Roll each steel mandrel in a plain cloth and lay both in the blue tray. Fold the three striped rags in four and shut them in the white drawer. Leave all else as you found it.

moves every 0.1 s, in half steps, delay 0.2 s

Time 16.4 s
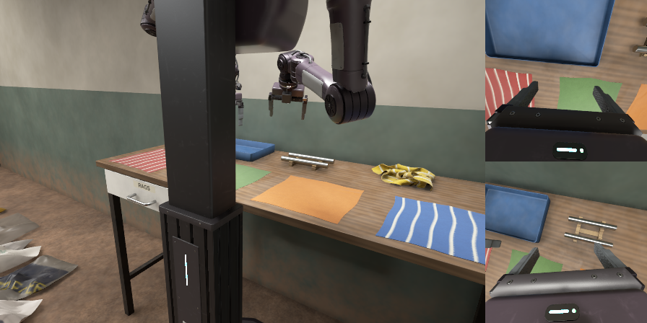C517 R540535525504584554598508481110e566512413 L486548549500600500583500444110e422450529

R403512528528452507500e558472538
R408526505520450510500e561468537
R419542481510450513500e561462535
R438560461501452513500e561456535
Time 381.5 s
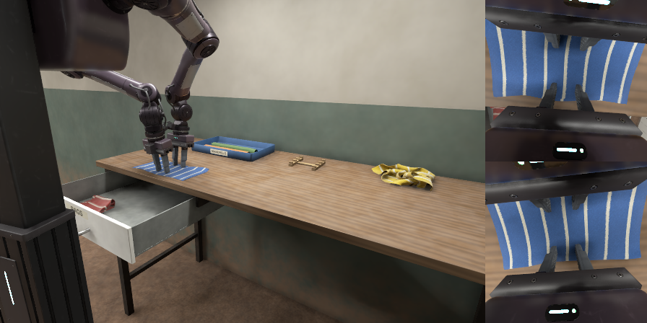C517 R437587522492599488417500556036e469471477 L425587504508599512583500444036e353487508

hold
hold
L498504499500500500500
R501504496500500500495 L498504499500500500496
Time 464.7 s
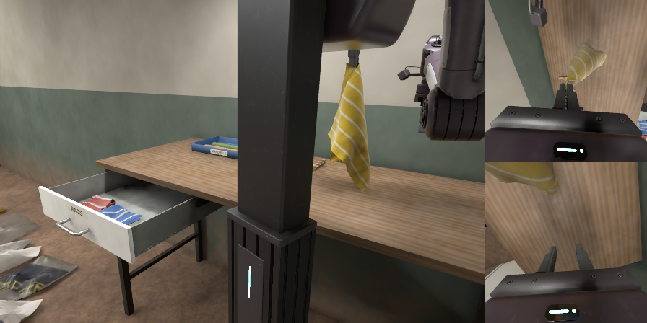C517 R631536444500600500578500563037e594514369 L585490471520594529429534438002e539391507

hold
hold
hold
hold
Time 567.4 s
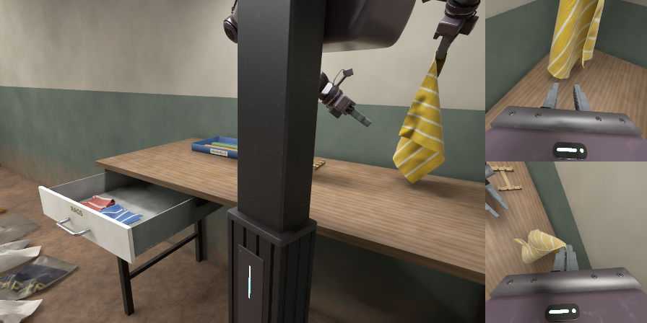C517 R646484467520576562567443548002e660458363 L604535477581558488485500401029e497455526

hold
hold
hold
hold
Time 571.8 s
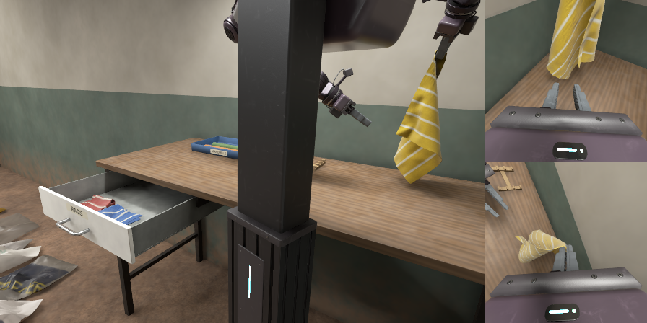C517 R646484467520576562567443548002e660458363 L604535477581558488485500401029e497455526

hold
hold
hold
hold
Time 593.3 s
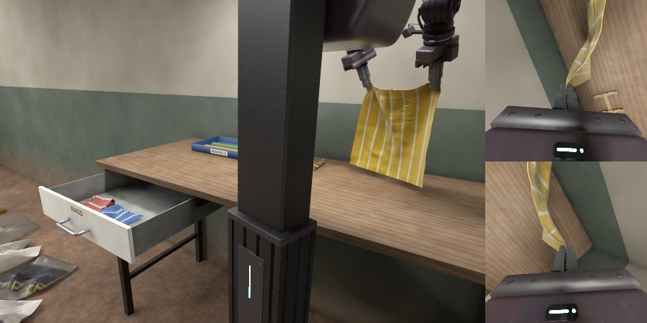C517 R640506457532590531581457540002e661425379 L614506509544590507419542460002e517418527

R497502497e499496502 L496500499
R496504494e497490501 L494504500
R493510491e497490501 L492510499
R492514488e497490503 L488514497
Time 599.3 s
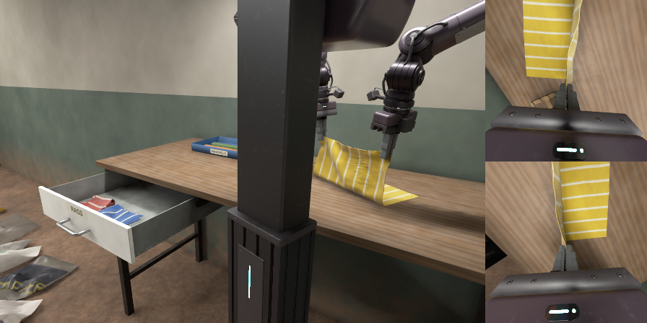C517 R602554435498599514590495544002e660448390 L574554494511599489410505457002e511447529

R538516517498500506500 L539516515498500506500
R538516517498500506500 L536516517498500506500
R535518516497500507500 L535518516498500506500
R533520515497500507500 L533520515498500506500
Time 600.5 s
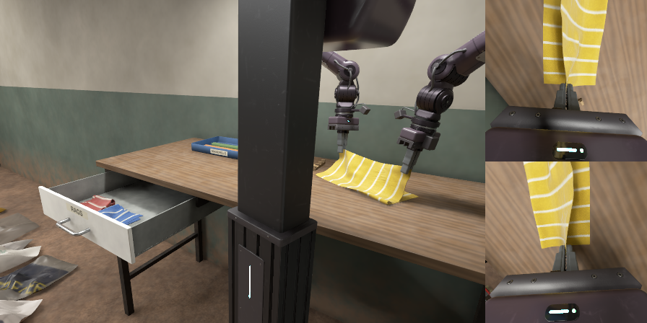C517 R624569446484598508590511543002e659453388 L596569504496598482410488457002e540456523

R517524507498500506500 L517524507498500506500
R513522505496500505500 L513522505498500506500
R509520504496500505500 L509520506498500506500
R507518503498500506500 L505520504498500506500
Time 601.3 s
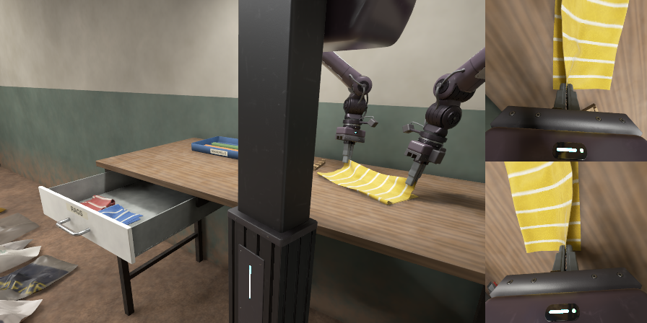C517 R630579449475597503588521542002e656459393 L602579507487597478412479458002e554464514

R498502499
L498500499
hold
hold
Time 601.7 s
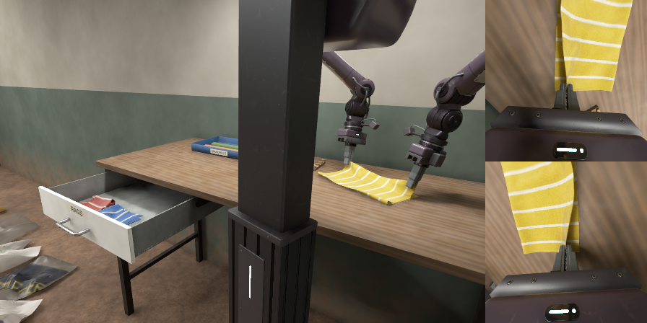C517 R630580449474597503588522542002e656460394 L603580507486596477412478458002e555465512

hold
hold
L496496499
L494496500
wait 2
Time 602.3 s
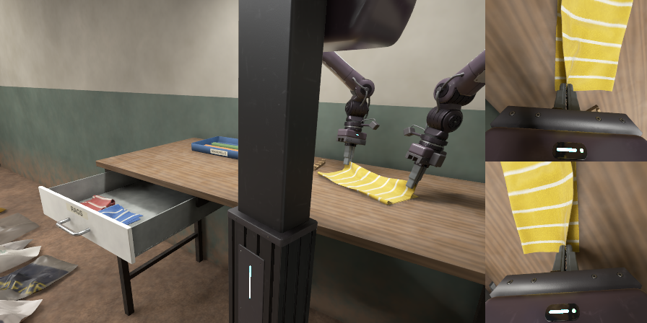C517 R631580449474597503588522542002e656460394 L602580508486596478412478458002e555465512

hold
R500500500 L499500497499500502500
R500504500499500502500 L501504498
R502508501499500504500 L502508501499502504500
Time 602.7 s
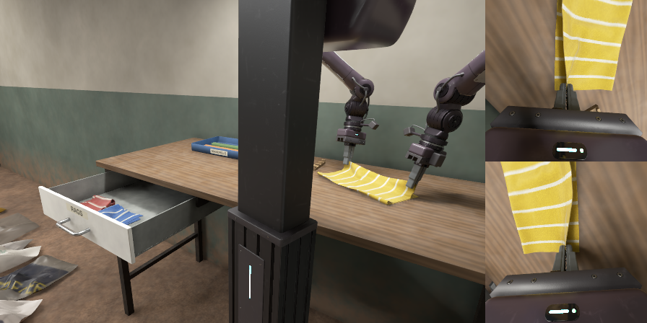C517 R631580449474597503588522542002e656460394 L602580508486596477412477458002e555465512

R504512500498500506510 L502512501498502506510
R504512500498500506505 L502512501500500506505
R503512499499500504508 L503510499500500504508
R502506501499500502500 L503504499499500502500
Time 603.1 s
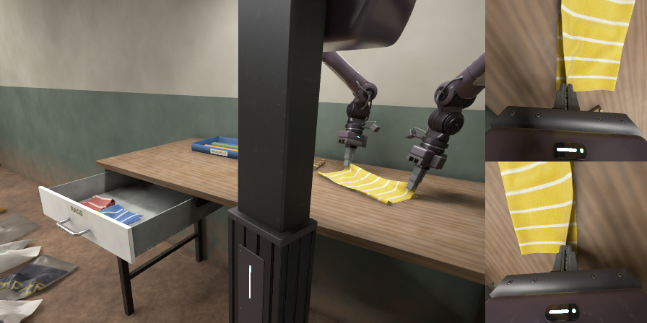C517 R632583450471596501587526542002e654462395 L603583508482595476413473459002e560468506

R500502500499500502511 L498500499499500502510
R500500500 L497498501
R500498500 L499498497500500500511
R502496501501500498500 L499496497501500498500
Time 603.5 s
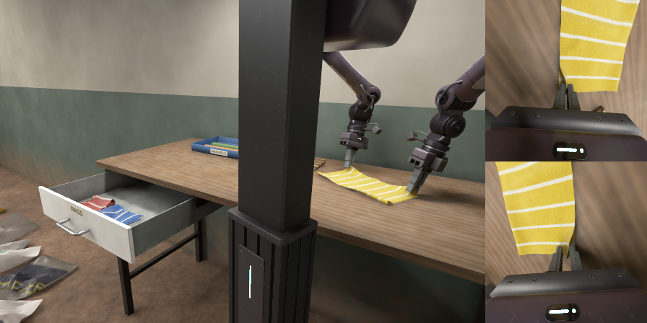C517 R632584450469595501587528542013e654463396 L604584509481595476413472459004e563470503

R502496501501500496503 L498494499501500496512
R502496501 L499492502501500496500
R502492501501500496500 L500492500501500496500
R504488501503500493500 L500490500505500493500
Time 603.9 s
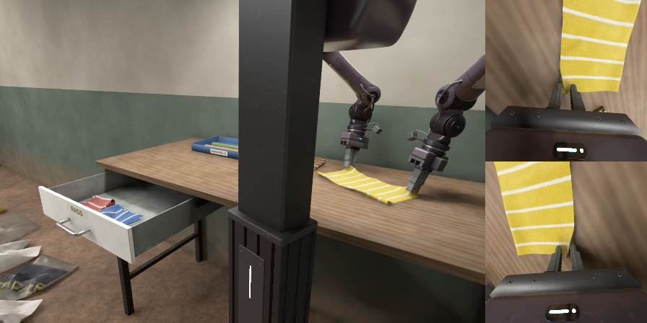C517 R633584450471596501587526542016e654463396 L605584509483596476413474459016e562469504

R506482500504502489500 L502484501506500491500
R506478502504500489500 L504478501504500489500
R506476502507500488500e509480495 L506474502505500487500
R506470502508500486500 L504470501506500485500
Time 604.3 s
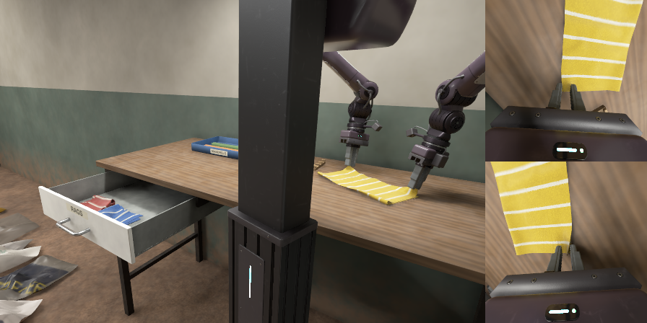C517 R634581451476597504589520542016e655461395 L606581510487597479412479458016e559467509

R502466501508500484503 L500464500507500483503
R501462503507498483500 L496462494508496484500
R498464506506492485506 L494464489508492486506
R497470512504484489500 L487470480506486490500e463482522
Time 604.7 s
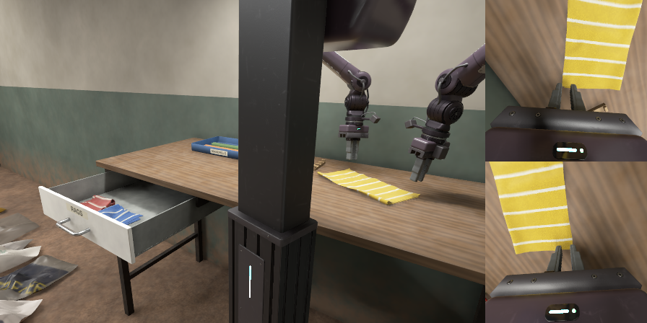C517 R636573452489599510590506544016e658454391 L607574510500599485410494456016e547460519

R497476518502478494510 L481476473504478495510
R499480523499472497500 L477480465503472499500
R499482525499470497503 L474484462502470501503
R498484527499470497500 L474484462501470503500
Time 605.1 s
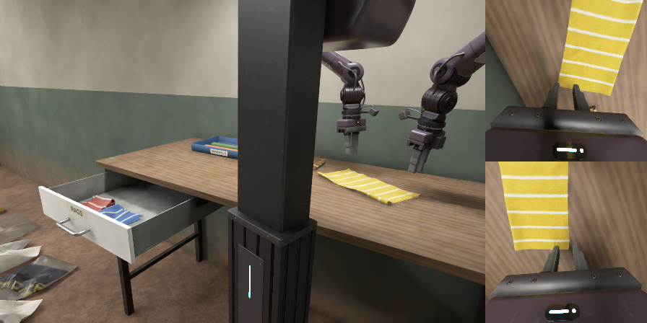C517 R635568456493599510582500557026e658450394 L604568505507599490418500443026e538457524

R496484526498470499503 L474484462501470503503
R497484525498470499500 L474484462502470501500
R497484525498470499500 L474486462502470501500
R493488523501468498500 L478488463499468502500
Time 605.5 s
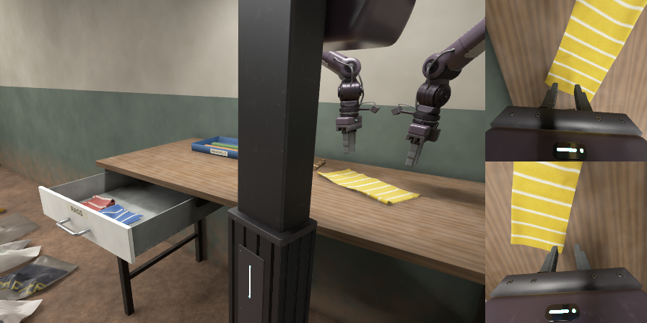C517 R635565462492599507567500575032e655447401 L598565497508599493433500425032e533458525

R488494519501468498504 L483492466499468502505
R484498513498470499500 L490498470501470503500e508508497
R482502512499470497500 L494502472501470503500e513510494
R479504511501470498500 L496504473499470502500e511512494
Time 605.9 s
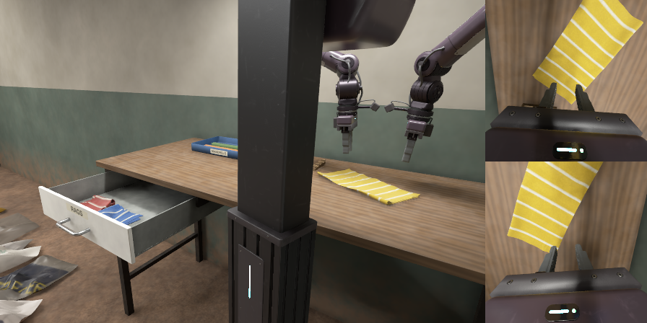C517 R633563467491600504547500588036e652446408 L595563490508600495453500412037e531460525

R478504513501470498505 L496504473500470500504
R478502513501470498500 L493504474502470501500
R478502513501470498500e485512516 L493504474501470503500
R480504512501470498500e484516518 L495504474499470502500
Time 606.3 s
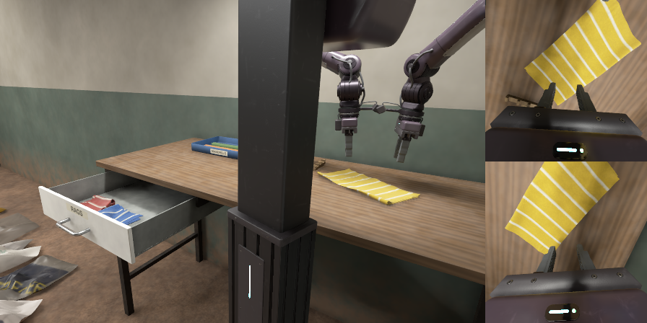C517 R628564470492600502525500597041e648445413 L594564484508600498475500403041e533463523

R479504511500470500504 L496504473499470502504
R479504511500470500500 L495504474502470501500
R479504511501470498500 L493504474502470501500
R478504513501468498500e478508524 L496504473499470502500
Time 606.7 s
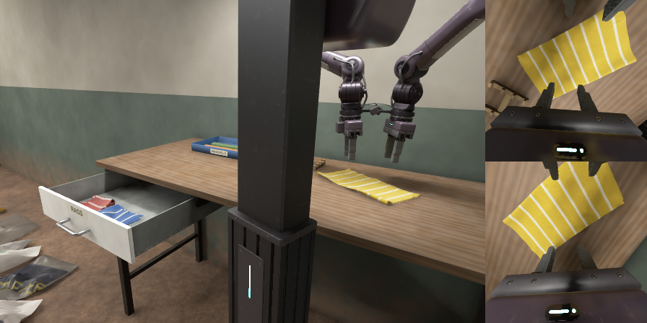C517 R624566473492600501502500600045e645447418 L593566479507600500498500400045e535466522

R478502513501470498504e479512520 L495504474499470502504
R479504511501470498500e479512520 L495504474501470503500
R481504510501472498500 L495502474502472501500e517510490
R488502504498482499500 L497502481500482500500e525488497
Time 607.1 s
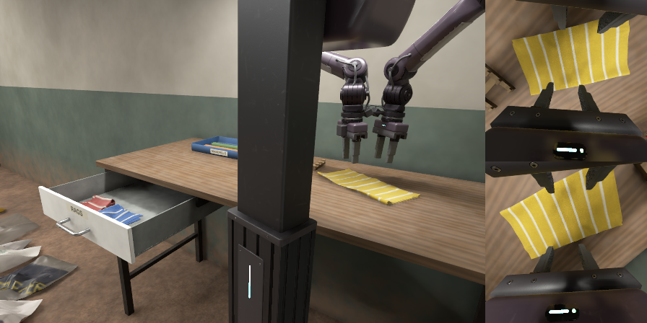C517 R619567477493600499478499598049e640448422 L592567474506600501521500402049e537470519

Le533462504
Le537452504
Le540450501
Le542448497
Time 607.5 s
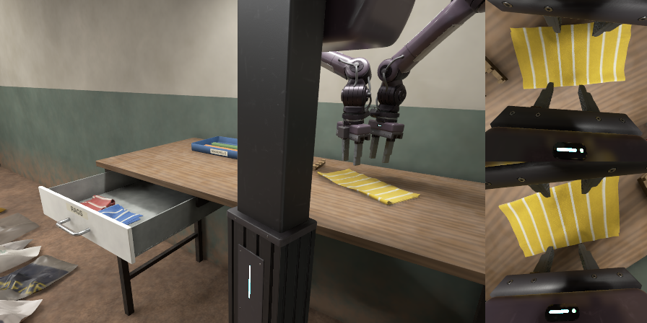C517 R617567478494600498470500595049e638449424 L592567472506600501529500404049e543464519

Le541448495
Le540450490
R493500502501492498500 L497500492500490500500
R486502507501480498500e486514507 L496502483502478501500
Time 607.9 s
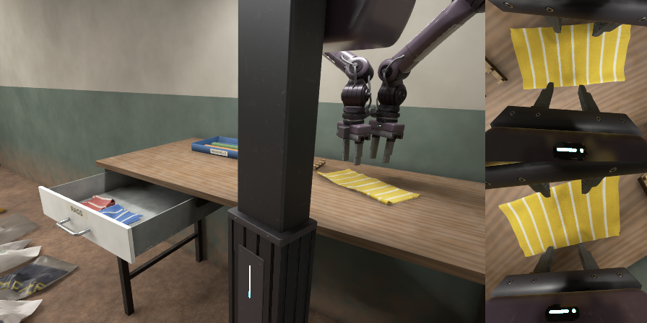C517 R617567477494600498470500596049e638449424 L592567471506600501529500404049e552453518

R484502509501478498500e486516507 L495502481501478503500
R485502505500482500500e488510508 L497502486499484502500e509504493
R493500502500490500500 L497500490500490500500e508498497
hold
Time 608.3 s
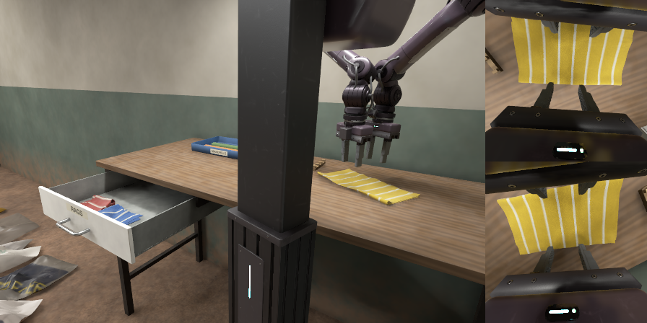C517 R615568479495600497457500590049e636451426 L591568469505600502543500410049e554454516

hold
R499498497
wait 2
L501500498
hold
L501500496
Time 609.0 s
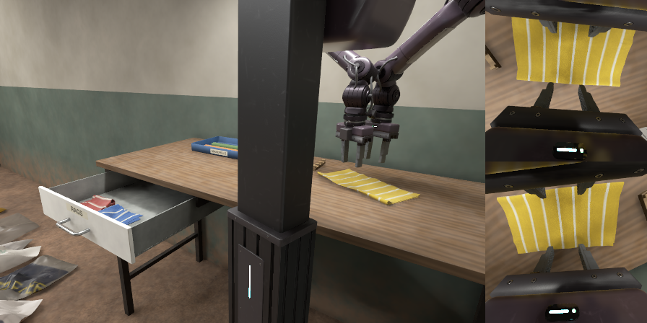C517 R614568480495600497456500590049e636451426 L591568468505600503544500410049e555454516

hold
hold
R499506497500500500503 L499504497500500500503
R501514498500500500505 L499514497500500500505e494518500
R501526498e492530499 L501526498e493528497
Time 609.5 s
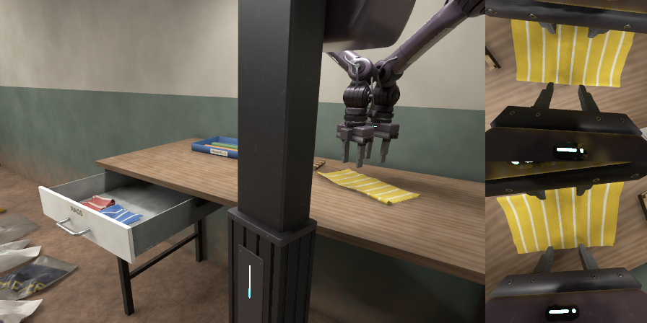C517 R614568480495600497456500590049e635451426 L591568468505600503544500410049e555454516

R501534496502498501506e491540496 L503534499500500500506e493534497
R503538497e488540497 L503536499e487542495
R503538497e486540499 L501538498e481544495
R501534498e484540498 L501534498501500498500e481542495
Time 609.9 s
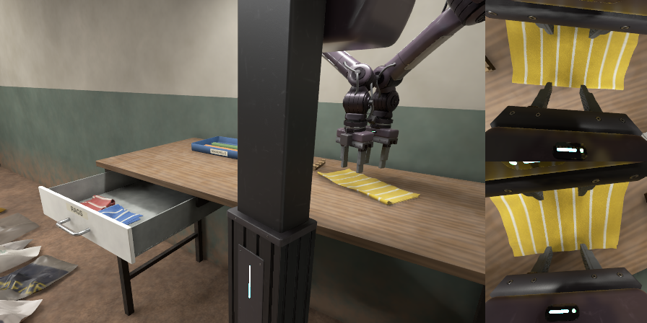C517 R615574480495600497455500590055e634458426 L592574468505600502544500410055e553462515

R499528497e483532500 L501528498e483536495
R499524497e485526500 L499524497e490526494
R499518497e487524499 L499520497
R499512497e490520498 L499514497
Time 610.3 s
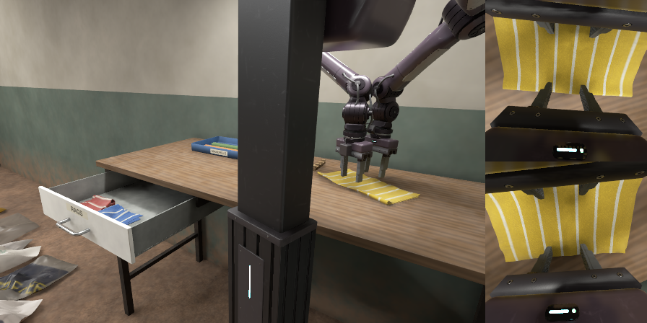C517 R615582480495600498455500589055e631465425 L592582468505600502544500410055e549470514

R501508496e492516499 L501508498
hold
hold
R499498497
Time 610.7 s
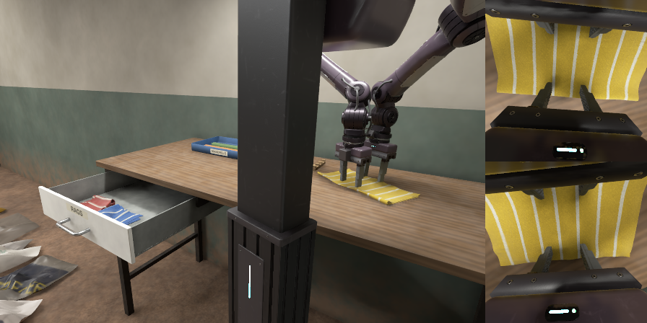C517 R615585480495600498455500589055e630468424 L592585468505600503544500410055e549471513

hold
R499500497 L499500497
R499504497 L499504497
R500508496 L499506497
R500510496 L500504496
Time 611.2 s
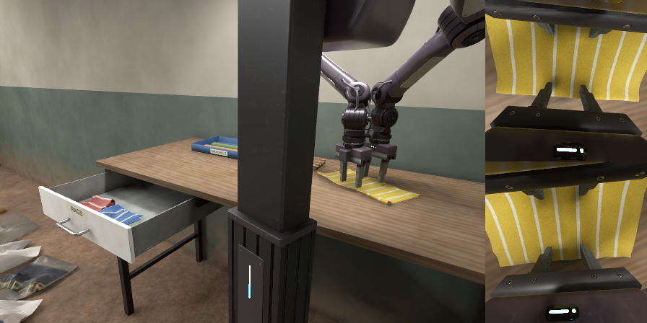C517 R615585480495600498455500590055e630468424 L592585468505600503544500410055e549471513

R499510497 L500504496
R499508497500502500500 L499504497
R499510497
R499508497 L500502500
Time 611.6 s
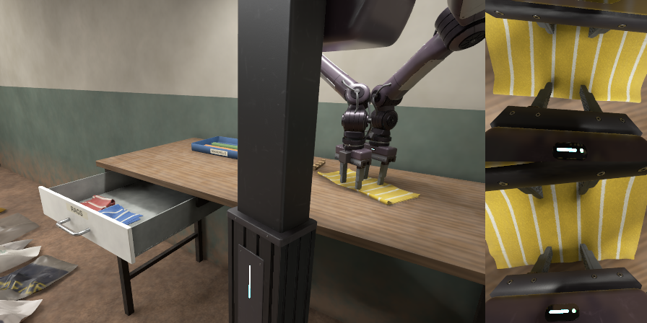C517 R615587480495600498456500590055e628470425 L592586468505600503544500410055e549472512

R499506497500500500500 L502504501
R499504497 L502504501
L500504500
hold
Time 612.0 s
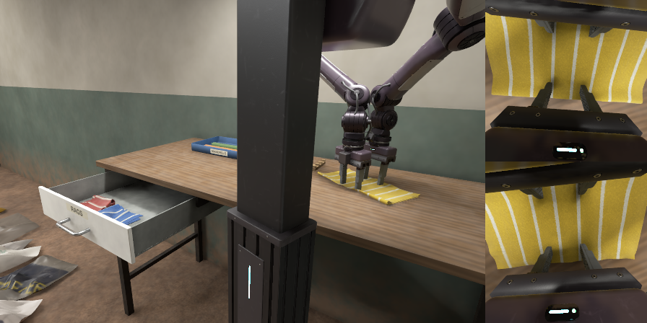C517 R615587480495600498456500590055e628470425 L592587468505600502544500410055e550472512

R499506497
hold
hold
hold
R499504497500500500496 L500504500500500500496
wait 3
R499506497
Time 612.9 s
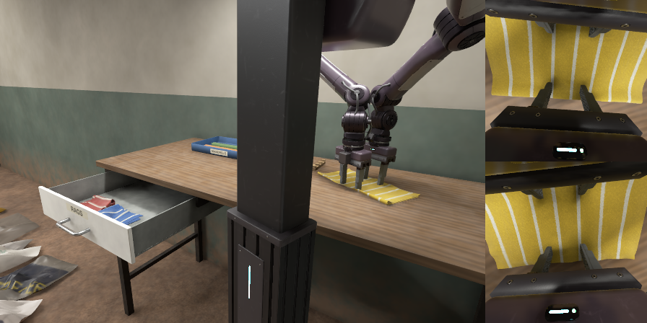C517 R615587480495600498456500590055e628470425 L592587468505600502544500410055e550473512

hold
R500504496500500500495 L500502500500500500495
L500504500
R500506496
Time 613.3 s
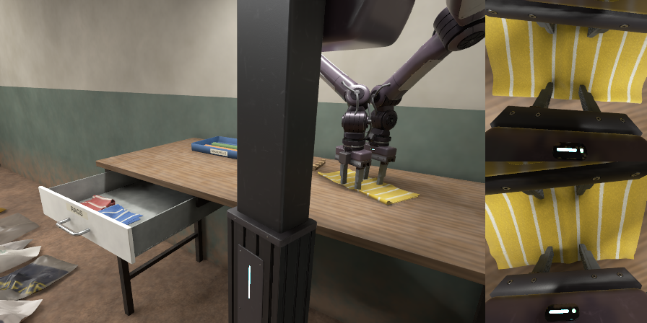C517 R615587480495600498456500590047e628470425 L592587468505600502544500410047e550473512

hold
R500506496500500500495 L498504499500500500496
hold
hold
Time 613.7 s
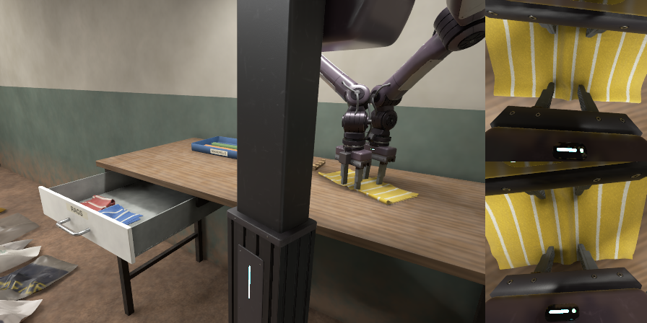C517 R615587480496600498456500590042e628470425 L592587468505600502544500410043e550473512

L498506499
R500506496499500502496 L498506499501498498495
hold
L498504499500500500500
hold
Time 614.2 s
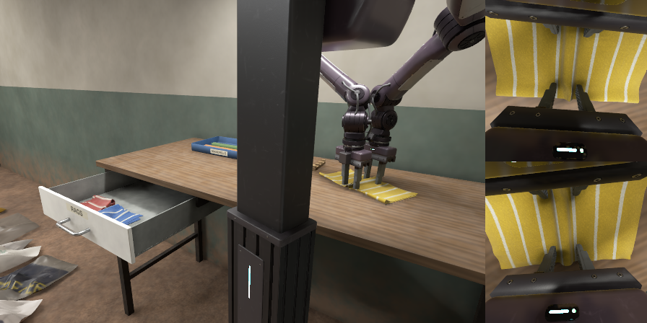C517 R615587480495600498456500590039e628470425 L592587468505600502544500410038e549473512

R500506496500500500495 L499506497500500500496
hold
L498504499
hold
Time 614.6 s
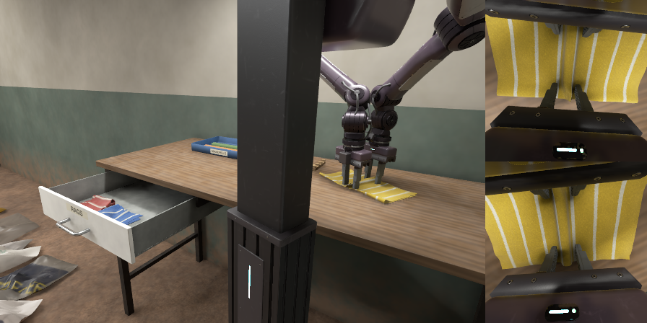C517 R615587480495600498456500590034e628470425 L592587468505600502544500410034e549473512

R497506497500500500495 L498504499500500500496
hold
R498504495
hold
hold
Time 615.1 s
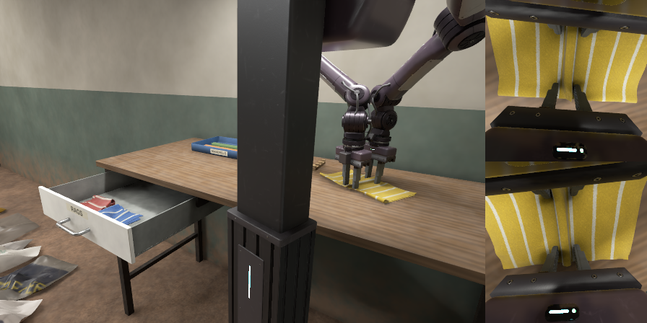C517 R615587480496600498456500590030e628470425 L592587468505600502544500410031e549473512

hold
hold
R498506495499500502495 L499504497500500500494
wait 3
L498506499
R499504497
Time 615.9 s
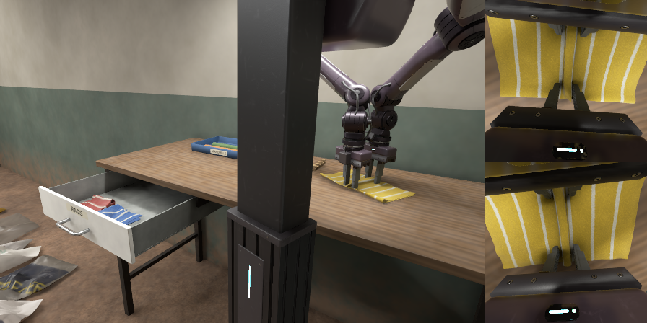C517 R615587480495600498456500590025e628470425 L592587468505600502544500410025e549473512

R499504497500500500494 L498504499500500500495
hold
hold
R498506495
R498504495499500502495 L498504499500500500494
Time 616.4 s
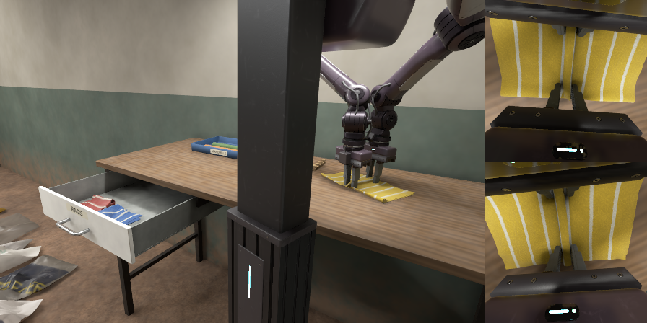C517 R615587480496600498456500590020e628470425 L592587468505600502544500410020e549473512

hold
hold
hold
R499506497500500500494 L498504499502500501495
hold
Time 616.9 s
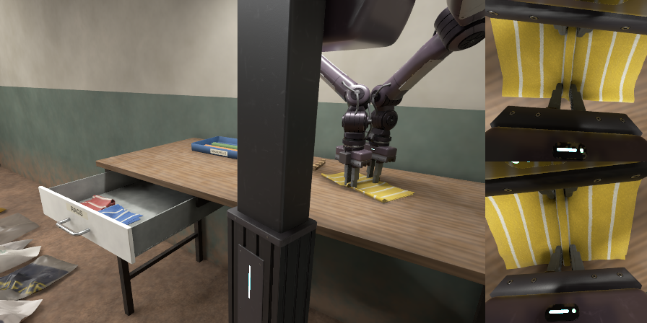C517 R615587480495600498456500590016e628470425 L592587468505600502544499410015e549473512

hold
R499504497
R499504497500500500494 L498506499500498500495
hold
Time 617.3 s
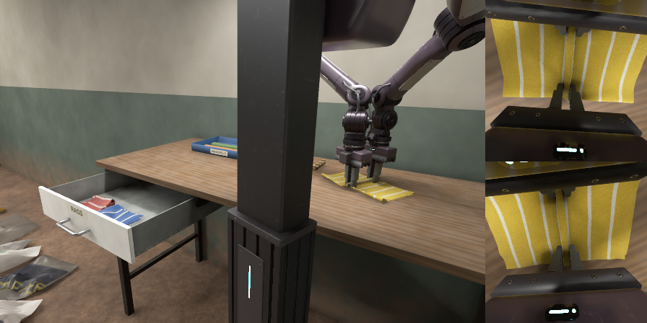C517 R615587480495600498456500590013e628470425 L592587468505600502544500410012e550473512

L496504500
hold
R500504496500500500494 L497504501500500500495
hold
hold
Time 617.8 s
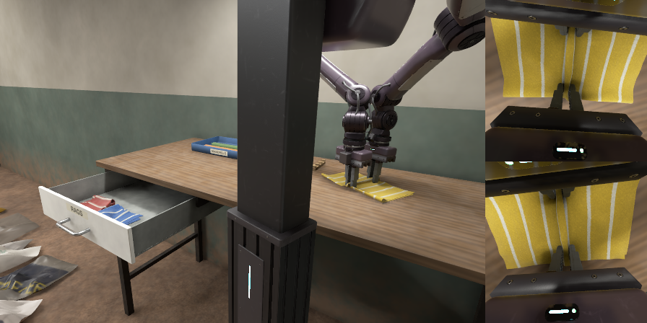C517 R615587480495600498456500590012e628470425 L593587468505600502544500410010e549473512

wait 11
R499502497 L496502500
R499500497 L496500500
L498498499
R499498497 L498498499
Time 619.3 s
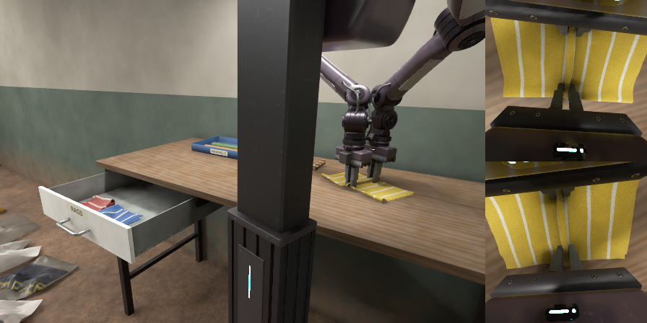C517 R615587480495600498456500590011e628470425 L592587468505600502544500410010e549473512

hold
hold
L499498497
hold
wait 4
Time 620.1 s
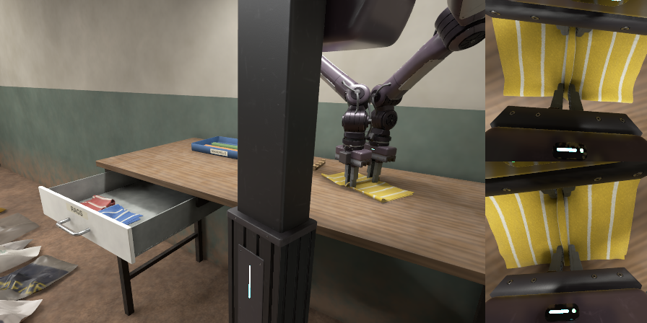C517 R615587480495600498456500590011e629469425 L592587468505600502545500410010e549473512

hold
R500498496500500500513 L499498497500500500514
R500496496
R499494497 L499496497
R499494497 L499494497
R499494497
L500496500
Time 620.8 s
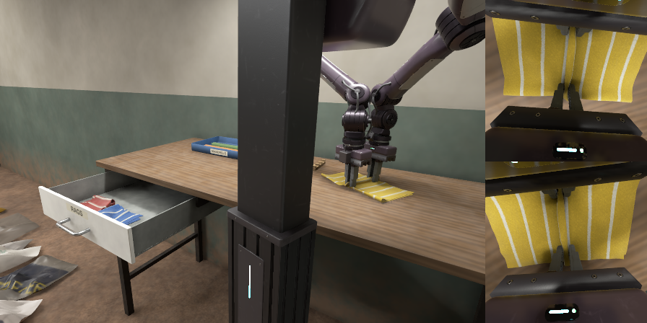C517 R615586480495600498456500590022e629469424 L592586468505600502545500410017e549472512

hold
hold
R498498499 L498500499
R497498503 L497500503
R496500505 L496500505
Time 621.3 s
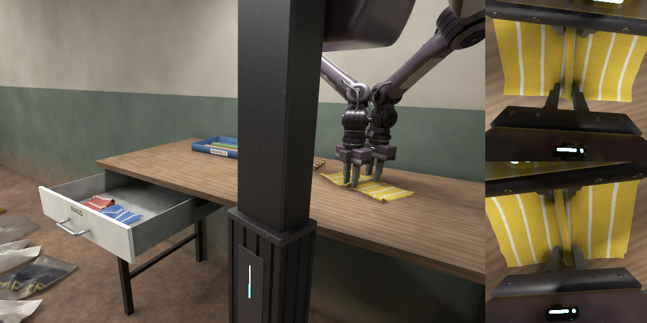C517 R615586480495600498456500590024e629469425 L592586468505600502545500410024e549472513

R495500502 L496500505
R496502500 L497502501
R501502498 L498504499
L499502497
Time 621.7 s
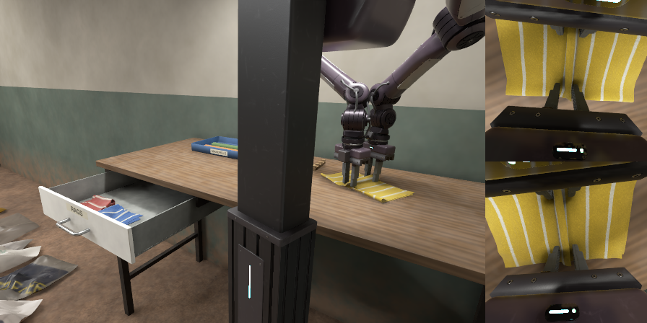C517 R614586481495600497456500590024e627469425 L592586470505600502544500410024e548472513

hold
hold
hold
R499500497 L499500497
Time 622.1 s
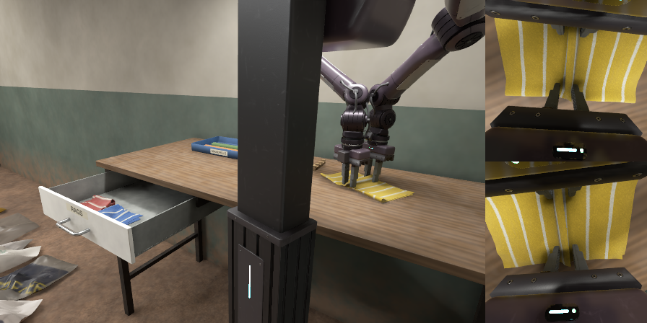C517 R615586481495600497456500590024e627470425 L592586470505600502545500410024e548472513

R499504497 L499504497
R497508497 L499506497
R498510495 L499504497
L499504497
R498508495
